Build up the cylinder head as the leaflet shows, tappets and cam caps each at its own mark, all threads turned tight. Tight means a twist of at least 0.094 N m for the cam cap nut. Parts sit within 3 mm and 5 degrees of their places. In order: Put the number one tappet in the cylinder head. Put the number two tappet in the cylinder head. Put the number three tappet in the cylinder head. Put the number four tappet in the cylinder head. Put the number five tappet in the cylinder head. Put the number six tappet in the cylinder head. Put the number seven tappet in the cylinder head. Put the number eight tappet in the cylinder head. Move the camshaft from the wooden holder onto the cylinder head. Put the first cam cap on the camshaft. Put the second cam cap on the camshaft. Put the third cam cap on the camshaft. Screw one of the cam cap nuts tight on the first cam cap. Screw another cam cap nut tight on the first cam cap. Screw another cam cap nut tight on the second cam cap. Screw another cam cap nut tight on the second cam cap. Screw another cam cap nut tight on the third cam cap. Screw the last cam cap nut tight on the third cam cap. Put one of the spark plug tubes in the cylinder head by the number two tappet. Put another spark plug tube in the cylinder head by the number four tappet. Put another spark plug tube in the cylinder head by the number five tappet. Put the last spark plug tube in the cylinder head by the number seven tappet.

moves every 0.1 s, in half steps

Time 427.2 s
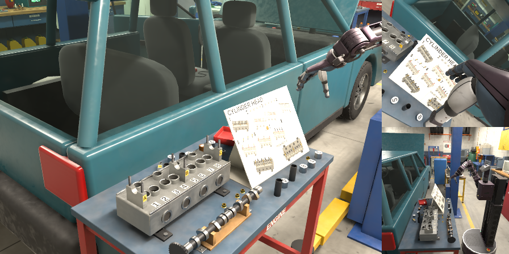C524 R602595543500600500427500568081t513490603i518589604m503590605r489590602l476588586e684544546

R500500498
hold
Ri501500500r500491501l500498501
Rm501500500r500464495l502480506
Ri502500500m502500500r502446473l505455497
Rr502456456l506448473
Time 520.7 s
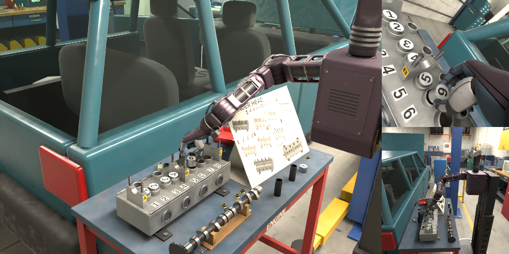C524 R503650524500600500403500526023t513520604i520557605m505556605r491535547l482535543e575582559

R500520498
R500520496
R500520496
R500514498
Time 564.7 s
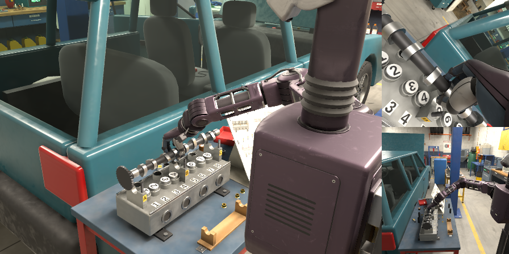C524 R489638506506599509421499561013t511527603i521554604m503552605r491536547l482535542e569570477

R500486494500498502500
Rt505533482i497482493m502482489
R502488494
hold
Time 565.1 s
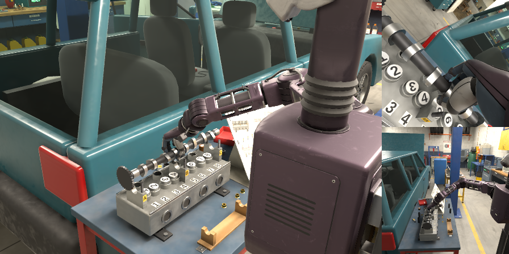C524 R489638506505599509420499560013t510527603i521553604m501551605r491536547l482535542e569571477

hold
hold
R500486494500500502500
hold
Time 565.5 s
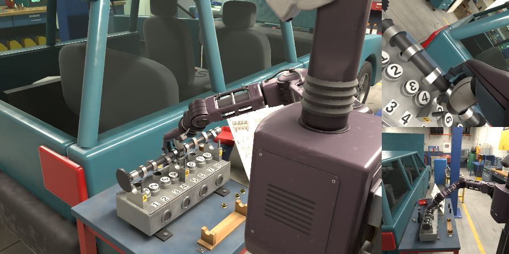C524 R489638506505599509420499560013t510527603i521554605m501551605r491536547l482535542e569571477

R502486494498498502500
hold
R500486494500496502500
R498486494500496502500
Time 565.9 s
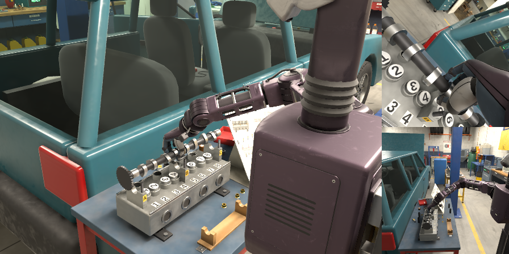C524 R490638506504600507420499559013t510527603i521553605m501551605r491536547l482535542e569571477

R500486494498496504500t504533482i497483493m504484490
hold
R502486494500498502500
R500486494500498502500
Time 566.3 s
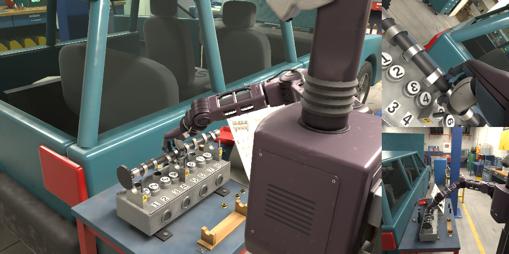C524 R489638506502600506418498558013t509527603i521553604m499551604r491536547l482535542e570571477

hold
Rt508534481i496482492
hold
R502486494
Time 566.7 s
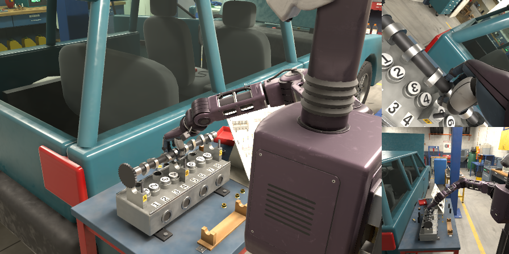C524 R489638506502600505418498557013t509527602i518553604m499552605r491536547l482535542e570571477

hold
hold
hold
R500492494502498500500
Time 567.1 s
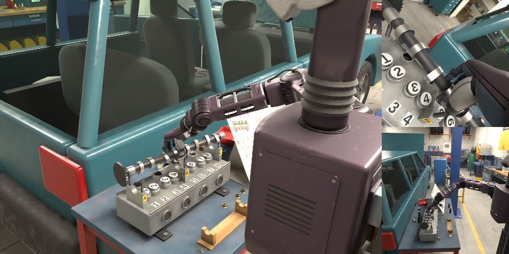C524 R489638506502600505418498557012t512528603i517555604m500550604r491536547l482535542e570571477

R500496494502494500500
R500500494502492498500e498496500
R500500494
R500500492504494498500
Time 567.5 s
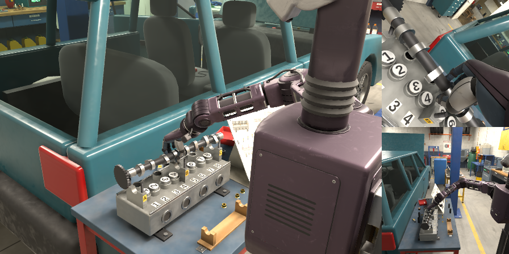C524 R489639506502600506416499554012t512528603i517555604m500550604r491536547l482535542e570571477

R500504492
R500508492504492498500t504532482i499479492m505485492
R500512492
R500514492t502531482i499480493
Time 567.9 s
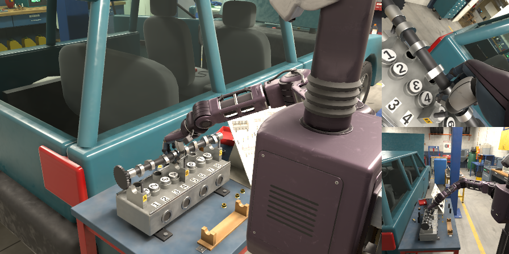C524 R490640505502600508415497552011t515530602i519555604m502550604r491536547l482535542e570571477

R500516494
R498516496
R498500498502496500500t503531482m500483491
R502500492
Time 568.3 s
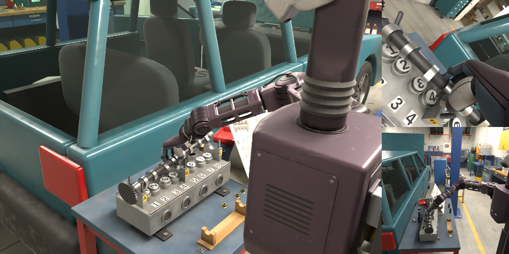C524 R489645506503600508414499551011t514530602i523554605m504551604r491536547l482535542e568573477

R504504492
R502506494
R500506494t504532481i497484493m504488493
R500506494
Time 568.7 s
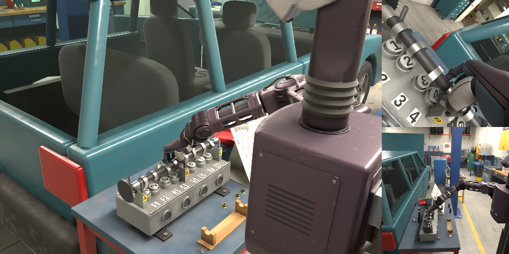C524 R489648505503600508413499550008t515530602i519552604m501548603r491536547l482535542e568575477

R500504494
R500500494t502534480i497479492m502483492
hold
hold
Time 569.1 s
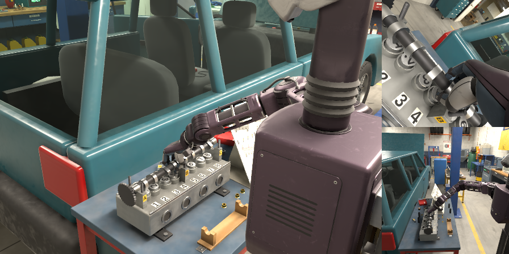C524 R489650506503600509414498551006t516531602i522551604m503547603r491536547l482535542e567576476

hold
Rt501535478i494483493m501486493
R504486492500498500500
R504466494
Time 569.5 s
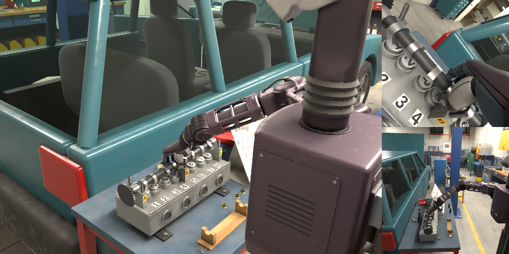C524 R489650505503600508414498551006t514531602i519552605m502547603r491536547l482535542e567576476

R504450498t502534479i497480492m502484492e510470504
R500436496t504533480i498479491m503483491
R500440492
R500442492
